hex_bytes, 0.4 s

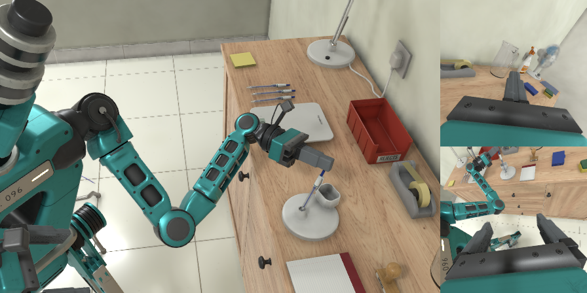R -227 619 370, 61 66 43, 45 16 -88, 94. L 243 733 695, 80 -4 -60, -58 -29 -76, 0. Camera 910, 1 70 71, 100 -1 0

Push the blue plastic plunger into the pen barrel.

8008008008008008000007E880481D7FE5D97F4FFF
